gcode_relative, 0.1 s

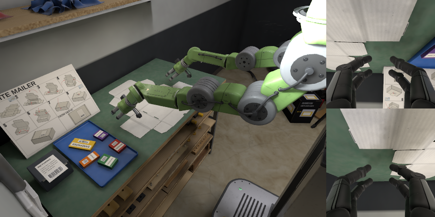R 787 -229 62, 65 0 -76, 0 100 0, 41, tips 18 -28 146, 18 28 146, -18 28 147, -18 -27 146. L 785 241 61, 65 0 -76, 0 100 0, 40, tips 18 28 146, 18 -28 146, -18 -28 146, -18 28 147. Base. Camera 92 735 727, 49 -61 -62, -79 -61 -4

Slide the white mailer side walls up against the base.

T1 G91 G1 X1.4 Y-0.3 Z-10.2 A0.1 B-0.2 C0.0 S40.7
T2 G91 G1 X1.0 Y0.3 Z-10.0 A0.0 B-0.1 C-0.1 S40.3
